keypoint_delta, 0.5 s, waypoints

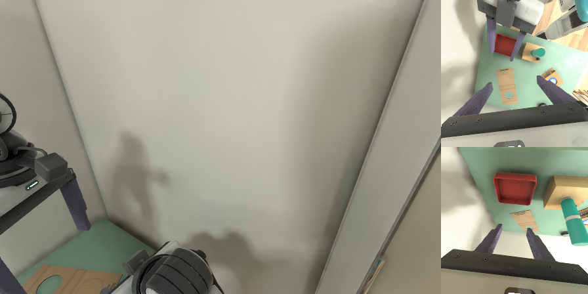R -194 440 256, -57 70 43, -61 0 -79, 69. L -285 333 235, 0 100 -1, -12 -1 -99, 124. Base. Camera 570, 0 47 89, 100 0 0

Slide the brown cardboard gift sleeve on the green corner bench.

R501572500500499500500499500 L491614546499501500499500501 B500500500
